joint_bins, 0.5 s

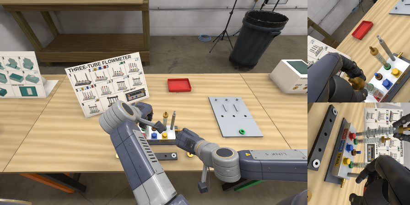R joints 62 77 -134 131 -7 -50 34, 384 -143 135, 56 -26 -79, 42 91 0, 12, tips 15 27 124, 15 66 125, 6 43 74, -10 40 66, -21 39 60. L joints -90 75 93 121 -44 -70 -54, 420 29 217, 6 -2 -100, -94 33 -6, 13, tips 16 -32 124, 24 -59 125, 7 -59 125, -10 -42 56, -22 -42 51. Torso joints 640. Base. Head 0 49. Camera 109 -3 699, 66 0 -75, 0 -100 0

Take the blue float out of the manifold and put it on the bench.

77 123 147 97 136 148 114 33 128 128 128 128 128 128 128 128 128 128 128 128 128 128 128 192 121 128 170 153 55 52 0 128 128 128 128 128 128 128 128 128 128 128 128 128 128 128 128 128 128 128 128 128
